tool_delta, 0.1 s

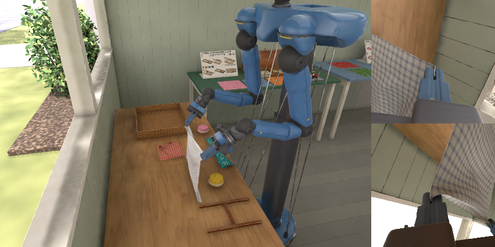R -4 662 1223, -56 51 -66, 81 49 -31, 2. L 69 661 912, -80 57 -18, -56 -82 -12, 2. Base. Camera 929, -1 48 88, 100 2 0

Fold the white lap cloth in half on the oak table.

R511495517498501499501 L500497520502501500503 B500500500
